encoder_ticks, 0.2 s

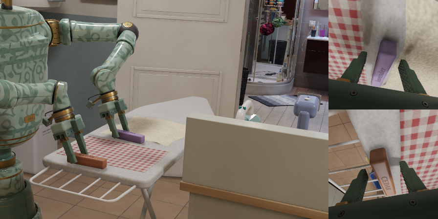R joints 81 40 -98 122 75 -95 115, 445 -140 905, 40 1 -92, -4 100 0, 59. L joints 102 35 -124 122 70 -73 117, 448 142 903, 41 -4 -91, 10 99 0, 60. Torso joints 345. Base. Camera 1179 -1302 1438, -35 90 -26, 92 38 6
2965,2505,933,3436,2896,971,3351,59,3214,2444,637,3440,2839,1218,3379,60,345,0,0,2048

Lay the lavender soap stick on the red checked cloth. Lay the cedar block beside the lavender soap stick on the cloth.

2956,2507,931,3438,2872,976,3357,59,3210,2444,636,3439,2831,1217,3382,60,345,0,0,2048
